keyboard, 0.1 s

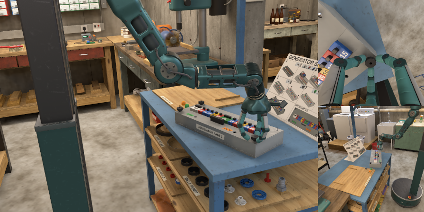R 311 496 1006, -3 100 -7, -59 -8 -80, 29, tips 0 -24 152, 19 11 152, -20 11 152. Base. Camera 576, -2 34 94, 100 6 0

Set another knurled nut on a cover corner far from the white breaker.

> k1 q12 j1 z3
